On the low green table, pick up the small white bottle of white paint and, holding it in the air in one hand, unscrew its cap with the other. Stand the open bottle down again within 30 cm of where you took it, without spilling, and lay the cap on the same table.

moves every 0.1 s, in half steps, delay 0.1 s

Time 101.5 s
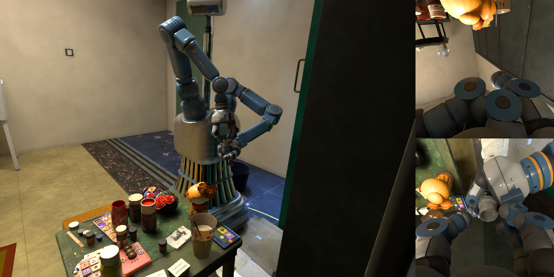C517 R523569481515598484586495551031t500473616i515527618m485527617e465461510 L521586471456504410589496456000t500520619i515512551m484514576e600558570

R506522502t500505500i500494500m500495500
R502512502t500506500i500494500m500494500
Rt500506500i500494500m500495500
Rt500500499i500494500m500494500
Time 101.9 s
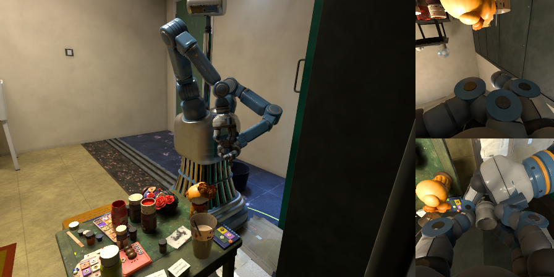C517 R524571481516597484586495551020t500478617i515521618m485521618e466463508 L521586471456504410589496455000t500520619i515512551m484514576e600558570

Ri500499499m500494500
Rt500499499m500494499
R502502502m500493501
Rt500503499i500495498m500495500
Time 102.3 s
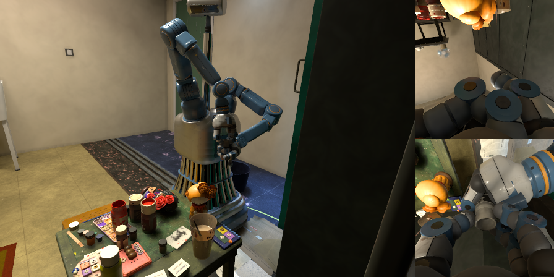C517 R524571481516597484586495551019t500476616i515521618m485516618e466463508 L521586471456504410589496456000t500520619i515512551m484514576e600558570

Rt500507497i500492497m500495497
Rt500509496i500490496m501494495
Rm501495495
Rt500509496m501495496
Rt500510495i499490495m502494496 Li499484483m501482456
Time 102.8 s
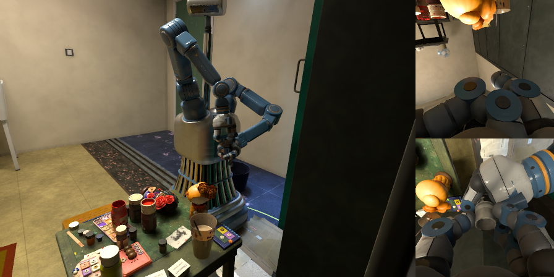C517 R524571481516597484586495551016t500478615i516519618m484514617e466463508 L521586471456504410590496456000t500520619i515512551m484514576e600558570

Lt500504501i499490487m501487459
Lt500517504i500502510m501502482
Ri498489495 Lt500533503i501495544m501497514
Lt500542498i502463567m500468540
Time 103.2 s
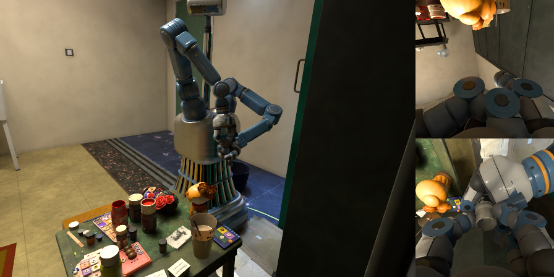C517 R524571481516597484586495551015t500479615i516519618m484514617e466463508 L521586471456504410590496456000t500533622i515515561m483514581e600558570

Lt500536494i500417557m500426540
Lt500525493m501420527
Lt500514495
hold
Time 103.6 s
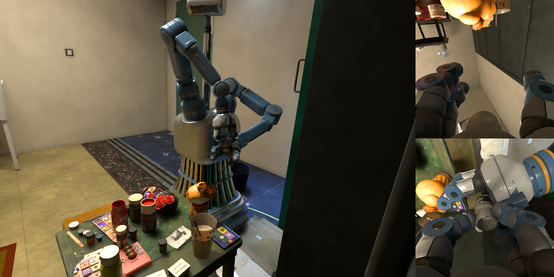C517 R524571481516597484586495551015t500479615i516519618m484514617e466463508 L521586471456504410589496456101t500569617i516444622m484445623e600558570

Li499485495m501485494
R496502494500502500500 L504500508
R486500480500504500500i497489494m503494496 L510500520
R470498464502508500500 L516500532i500498499
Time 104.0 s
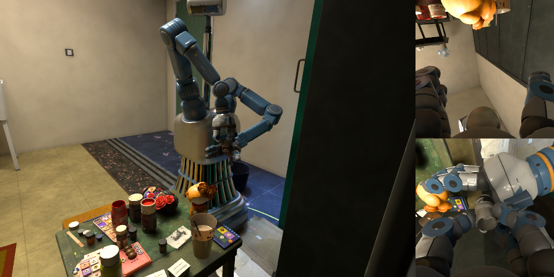C517 R522571479515597484587495550015t500479615i516519618m484514617e465463508 L522586473456504410589496456114t500572616i515430618m485431618e601558572

R454496454502512500500 L520500540
R434498448502516502500t500510495i496488494m503493496 L522500544m500499500
R418500444502520502500 L524500546
R410502447502524502500t500511495 L524500546
